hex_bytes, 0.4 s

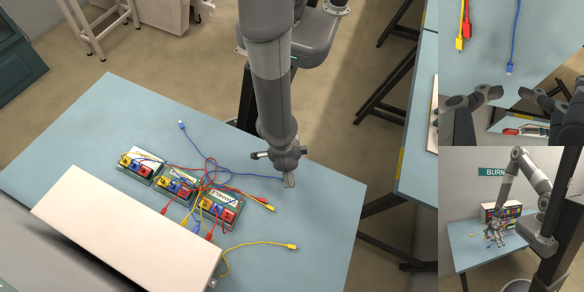R 256 754 325, 38 93 -3, 8 0 100, 26, tips 0 -26 158, 30 124 157, 0 24 160, -30 125 157. Base. Camera 839, 1 87 49, 100 -1 0

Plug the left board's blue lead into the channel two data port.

83E7FF8977F77FF7F8D42800800800800800800800800800800800800800800800
